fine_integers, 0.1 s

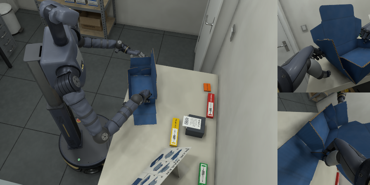R 516 -86 50, 51 -3 -86, 8 100 1, 0, tips 10 41 123, 17 51 126, 6 45 63, -11 43 56, -22 42 51. L 508 248 67, 34 -60 -73, -79 24 -56, 56, tips 15 -11 125, 21 -82 126, 4 -83 126, -12 -83 122, -27 -84 109. Base. Camera 303 -999 1437, 9 58 -81, 99 -15 1
51613,-8643,5011,1087,25986,-166,0,1045,4067,12300,1663,5109,12551,615,4480,6318,-1053,4346,5622,-2194,4174,5064,50800,24760,6660,15371,-24394,11476,5559,1520,-1147,12472,2058,-8155,12560,406,-8257,12563,-1215,-8313,12193,-2749,-8449,10942,0,0,0

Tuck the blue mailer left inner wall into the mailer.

51466,-8750,3638,1001,26224,-307,0,2081,7793,10151,2564,1104,9851,616,4484,6312,-1022,4281,5602,-2154,4174,5053,50810,23467,7453,13813,-25785,11732,5585,1526,-1144,12473,2093,-8184,12563,406,-8209,12585,-1217,-8295,12192,-2748,-8453,10941,0,-1,2
